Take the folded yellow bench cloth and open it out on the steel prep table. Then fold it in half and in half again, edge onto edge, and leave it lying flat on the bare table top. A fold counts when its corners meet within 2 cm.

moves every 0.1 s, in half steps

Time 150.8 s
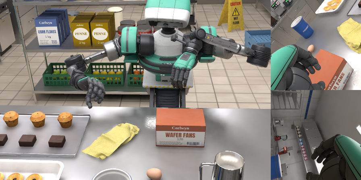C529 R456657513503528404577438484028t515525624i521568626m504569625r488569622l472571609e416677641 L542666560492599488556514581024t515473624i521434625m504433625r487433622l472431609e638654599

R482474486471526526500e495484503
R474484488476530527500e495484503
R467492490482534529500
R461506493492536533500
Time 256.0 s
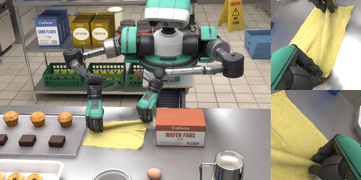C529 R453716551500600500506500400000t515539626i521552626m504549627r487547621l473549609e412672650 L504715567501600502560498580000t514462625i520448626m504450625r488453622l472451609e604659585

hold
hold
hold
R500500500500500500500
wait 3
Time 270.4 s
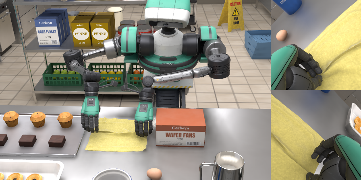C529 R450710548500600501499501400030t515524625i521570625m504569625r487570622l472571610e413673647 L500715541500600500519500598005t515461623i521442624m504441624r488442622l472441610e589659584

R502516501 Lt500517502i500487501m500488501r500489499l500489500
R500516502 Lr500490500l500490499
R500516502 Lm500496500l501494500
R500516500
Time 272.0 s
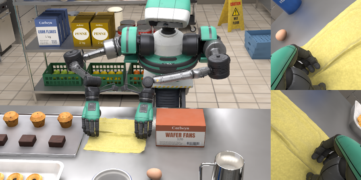C529 R450716548500600500499500400029t515525625i520569625m504569625r487570622l472571610e413674648 L500716541500600500519500598031t515476624i521430625m504430625r488430622l473427609e588659584

L499492496
L498498492
R500506500i501501501 L499504494
Rt500502500i501499500r500496500l500496500 L500510498
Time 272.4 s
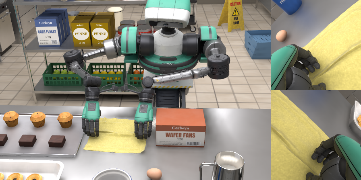C529 R450716547500600500499500400030t515524624i521568625m504569625r487570622l472571610e413674648 L500716540500600500519500598031t515476624i521430625m504430625r488430622l473427609e588659584

R500508502t500507500i500498500m500499500r500495500l500495500 L500510500
Rt500511498i500496499m500497499 L500508500
Rr500497500l500497500
Rt500503500r500497500l500497500
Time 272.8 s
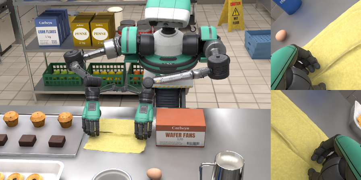C529 R450716548500600500499500400017t516534622i521564624m504566624r487564622l472566610e413674648 L500716540500600500519500598031t515476624i521430625m504430625r488430622l473427609e588660584

Rt500498501m500499501 Lm500500501
Rt500496502i500501501
Rr500498500l500498500
Rt500497501i500500501 Lt499500501
Rm500499500r500498500l500498500
Rr500498500l500498500 Lm499499501
R500510500 Lt499500500i501499501
hold
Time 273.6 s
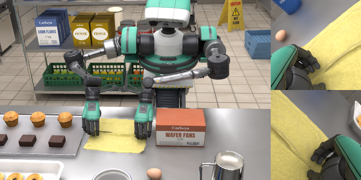C529 R450716548500600500499500400019t515530624i521564625m504565625r487560622l472562610e413674648 L500716540500600500519500598030t515476625i521430625m504431625r488430622l473427609e588660584

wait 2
Lm500499500
Li500499500
Lt501500500
hold
Rt500501500i500499500m500499500 Lt500496500i500504500m500502500r500503500l500502500
R498512500t500505499i500497500m500498500 Lt500494500i500506500m500505500r500505500l500504500
Rt501509498i500495499m500497500 L500510498r500505500
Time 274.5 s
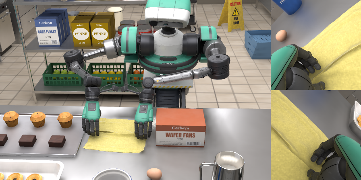C529 R450716547500600500499500400016t515532624i521562625m504563625r487559622l472561610e413674648 L500716540500600500519500598024t515472625i521434626m504433625r488433622l473430609e588660584

Rt501510497i500495499m500497499r500499500l500499500 Lt500494500i500506500m500505500r500505500l500505500
R500512502m500497499r500498500 L500510500t500495500i500506500m500505500r500505500l500505500
Rt500504499i500498500m500498500l500498500 Lt500495500i500505500m500505500r500506500l500505500
Lt501495500i500506500m500505500r500506500l500506500
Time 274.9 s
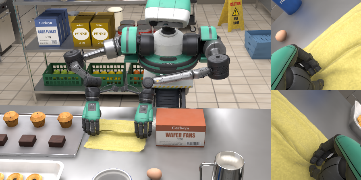C529 R450716548500600500499500400003t516540621i521556623m504559624r487558622l472560610e413674648 L500716540500600500519500598012t514467625i521441625m504439625r488440622l473436609e588660584

Rr500499500 Lt501495500i500505500m500505500r500506500l500506500
Rt500502500i500499500m500499500r500499500l501499500 Lt501495500i500505500m500505500r500506500l500506500
Rr500498500 Lt500495500i500505500m500505500r500506500l500506500
Rl500498500 Lt500495500i500505500m500505500r500506500l500506500
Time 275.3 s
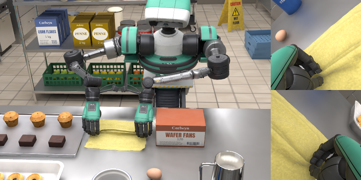C529 R450716548500600500499500400001t516541622i521556623m504558624r487556622l473559610e413674648 L500716540500600500519500598001t515462625i521447626m504445625r488447622l472443610e588660584

Rt500502499i500499500m500499500 Lt500495499i500505499m500505500r500506500l500506500
Rt500503499r500499500 Lt500493499i500506498m500505500r500505500l500506500
Lt500497499i500503499m500505500l500505500
R498508500 L502508500t500495499m500501500
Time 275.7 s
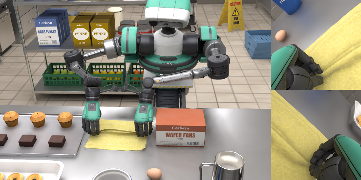C529 R450716548500600500499500400000t516541622i521556623m504558624r487555622l472557610e413674648 L500716540500600500519500598000t515462625i522448626m503450626r487452622l472450610e588660584

R498496500i500498500 L502498500t501490497i499506498m501501499e500490500
R498480499502500500500 L500482498t501486495i499508497m501502498
R500458498 L500458498t501484495i499509497
R500444500m500499500r500499500l500499500e499484494 L500444500
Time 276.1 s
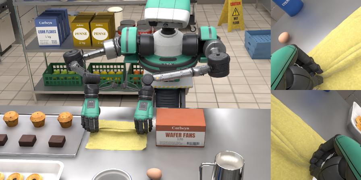C529 R450711547500600501499501400000t516542622i521556624m504557624r487555622l472557610e413673648 L500710540500600500519500598000t515461625i522448626m504449625r488453622l472451610e588657584

R502458501 L500460502
L500486502
Lm500504498
L500500498
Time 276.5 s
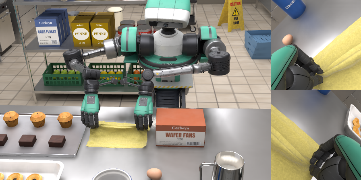C529 R450707548500600501499501400000t516542622i521556624m504557624r487554622l472556610e413672647 L500707540500600501519499598000t515460625i522447626m504449625r488453622l472451610e588655585

hold
hold
R500518502 L500512502
R500536502498500499500 L500524500
